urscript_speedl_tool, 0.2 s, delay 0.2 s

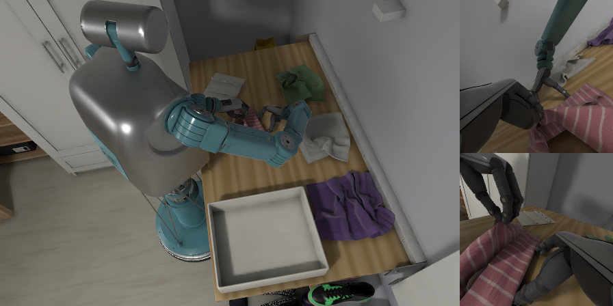R 38 1117 863, -48 87 -12, -32 -4 95, 91, tips 15 -6 124, 21 100 126, 4 100 125. L -54 1044 853, 37 92 8, -87 38 -31, 0, tips 15 -44 122, 20 -58 124, 4 -55 124. Base. Camera 1915, -9 84 54, 99 11 0

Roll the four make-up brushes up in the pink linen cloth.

speedl(in_tool([0.000, 0.000, 0.000, 0.00, 0.00, 0.00]), a=5) # right
rq_move(14) # right
set_thumb([0.000, 0.000, 0.000]) # right
set_index([0.000, 0.000, 0.000]) # right
set_middle([0.000, 0.000, 0.000]) # right
speedl(in_tool([0.001, -0.027, -0.007, 0.07, 0.02, -0.01]), a=5) # left
rq_move(255) # left
set_thumb([0.000, 0.000, 0.000]) # left
set_index([0.000, 0.000, 0.000]) # left
set_middle([0.000, 0.000, 0.000]) # left
set_base([0.000, 0.000, 0.00])
